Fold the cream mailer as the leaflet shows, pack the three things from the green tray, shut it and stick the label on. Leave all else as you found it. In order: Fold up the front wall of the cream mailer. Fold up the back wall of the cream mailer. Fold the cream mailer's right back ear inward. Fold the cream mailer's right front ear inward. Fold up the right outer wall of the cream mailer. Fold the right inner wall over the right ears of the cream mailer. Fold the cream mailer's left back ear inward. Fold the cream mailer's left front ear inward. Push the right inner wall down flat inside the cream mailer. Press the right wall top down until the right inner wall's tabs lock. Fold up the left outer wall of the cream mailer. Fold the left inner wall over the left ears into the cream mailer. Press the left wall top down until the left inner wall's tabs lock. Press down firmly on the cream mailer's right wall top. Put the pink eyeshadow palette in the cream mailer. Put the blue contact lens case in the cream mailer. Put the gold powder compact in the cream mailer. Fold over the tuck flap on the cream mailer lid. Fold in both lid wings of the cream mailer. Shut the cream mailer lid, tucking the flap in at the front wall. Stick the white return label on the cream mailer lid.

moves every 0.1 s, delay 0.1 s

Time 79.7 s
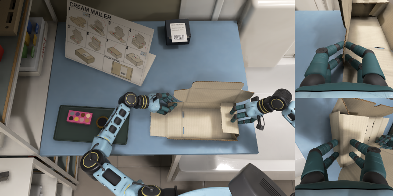C567 R597805362451587500413451500027t519479631i519522631m481522631r481479631e672771304 L528814381589544514513505401000t518509629i519496630m481495629r481508630e453779303

R500512499500500486500
R499517499499500484500i500495499m500495499
R497523499499500481500i500493499m500493499
R495529499498500478500i500490500m500490499e479499520
R495535499498500477500i500489500m500489500 Lt500485493r500469478
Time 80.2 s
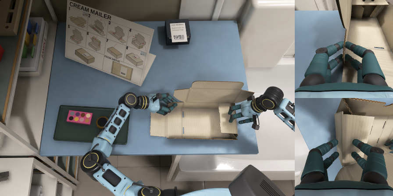C567 R597805362469595501405469499033t519479631i519528630m481528631r481479631e667768310 L528814381589544514513505401000t518508629i519496630m481495629r481508630e453779303

R501502503500500501500t500497500i500491502m500491501r500498500 L500502503500500500500
Ri500492503
Rt500498500
hold
R500504500500500497500i500493500 L500501499
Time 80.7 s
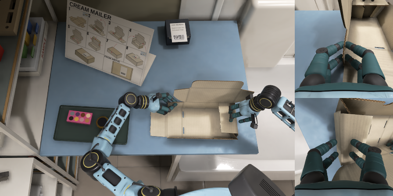C567 R596804363470595501405470499031t519476631i519524632m481522631r481477631e666768311 L528814381589544514513505401000t519509629i519496630m481495629r481508630e453779303

hold
Rm500498500
Ri500495499m500499500
hold
Rm500500499
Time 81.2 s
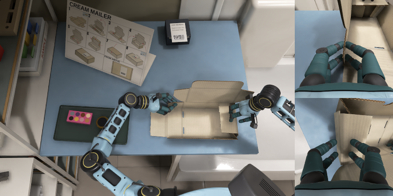C567 R596804363471596501404472499030t519476631i519523632m481520632r481477631e666767311 L528814381589544514513505401000t519509629i519496630m481495629r481508630e453779303

Rm500501500
hold
Ri500495499m500502500 Lt500486493i500526483m500523485r500473482
R501505499500501504500 Lt500494498i500512494m500510495r500488494
R502506499500501510500i500495499m500503500 Lt500501500i500499500m500499500r500501500
R502507499500501515500i500496499 Lt500503500i500497500m500497500r500503500
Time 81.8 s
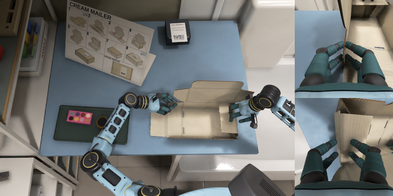C567 R596804363471596501404471500030t519476631i519522631m481522631r481477631e666767311 L528814381589544514513505401000t519509630i519496630m481495629r481508630e453779303

R502507499500501516500 L500501500t500504500i500496500m500496500r500504500
R502505499500501512500i500497499 L493497498t500513500i500484499m500486500r500512500
L484492497t500510501i500482500m500486501r500512501
Ri500497499 L477487495500500501500t500507501i500488500r500509501
R500502499 L474484494500500502500
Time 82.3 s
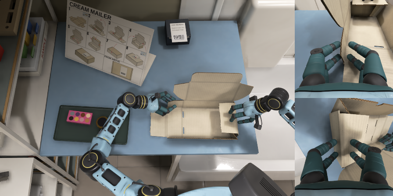C567 R596805363453588501412453502029t519476631i519522631m481524631r481477631e671771305 L526814381589544514513505401022t519520630i519482631m481483630r481518630e452778302

Ri500498500 L475475486499501509500
Ri500499500 L477464476499502518500
L492460466498503526500t500501500
Ri500499500 L510463458498503530500
Rm500499500 L529470454498503532500
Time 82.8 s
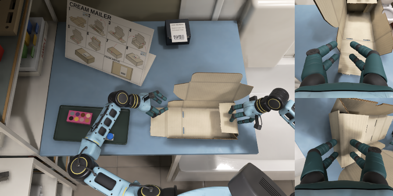C567 R596805363453588501412453502029t519476631i519522630m481524631r481477631e671771305 L516802373580559512511506401029t519522631i519477631m481478631r481522631e444767296

Ri500500501 L541475452498503533500
L550483455498503534500
Ri500500501 L556491460498502534500e543495560
L561499465499502534500
L563505468500503533500
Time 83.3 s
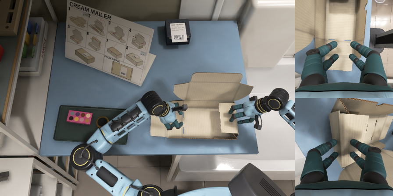C567 R596805363453588501412453502030t519476631i519522631m481524631r481477631e671771305 L533794354542591506504505400030t519523631i519477631m481478631r481522631e450762308

Ri500500501 L557515469501502529500
L546523470503502523500
Ri500501500 L529521477503501515500
Ri500499500
L503504495
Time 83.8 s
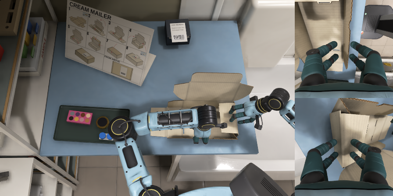C567 R597806363453588501412453501031t519476631i519524632m481524631r481477631e671771305 L555800341501600507499507400030t519523631i519477631m481478631r481522631e479760330

Ri500499500
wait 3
L499500500
hold
hold
Ri500500499
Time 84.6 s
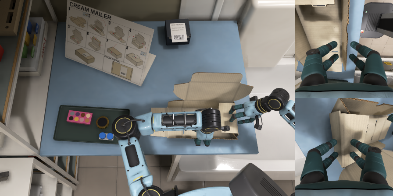C567 R597806363453588501412453501031t519476631i519523631m481523631r481477631e671771305 L556802341500600507498507400030t519523631i519477631m481478631r481522631e481760330

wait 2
L498512496t500496500i500504500m500504500r500495500
L498524493
L498530495t500496500i500504500r500495500
Ri500499501 L499527501t500496500i500504500m500504500r500495500
L499520504t500496500i500504500r500495500
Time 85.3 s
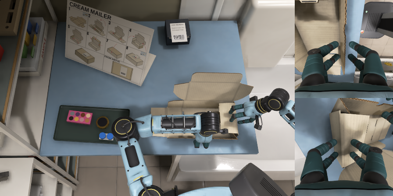C567 R597806363453588501412453501031t519476631i519524630m481523631r481477631e671771304 L556808339500600507498507400022t519519631i519480631m481481631r481518631e480763330

L499513504t500496500i500504500m500504500r500495500
L499507501t500496500i500504500m500504500r500495500
Lt500496500i500504500r500495500
Lt500496500i500504500m500504500r500495500
Lt500496500i500504500r500495500
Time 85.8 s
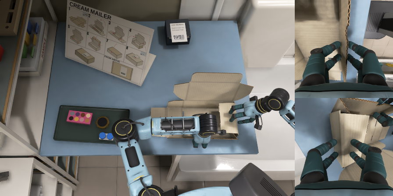C567 R597806363453588501412453501031t519476631i519524631m481524631r481477631e671771305 L556814341500600507498507400011t519513631i519486631m481487631r481511631e480766329

Lt500496500i500504500m500504500r500495500
L500500500t500496500i500504500m500504500r500496500
L500500502t500496500i500499500r500499500
Ri500499500m500499500 L500500505t500499499i500503499m500502499r500496498
L500500507497500500500t500491495i500515493m500514493r500483491
